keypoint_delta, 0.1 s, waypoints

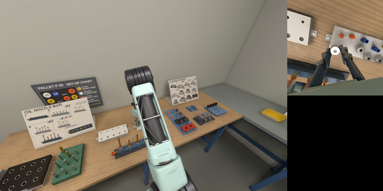R -44 673 570, 0 100 0, 60 0 80, 31. Base. Camera 740, 0 55 83, 100 0 0

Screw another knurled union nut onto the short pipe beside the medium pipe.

R485459466528501520469501480 B500500500
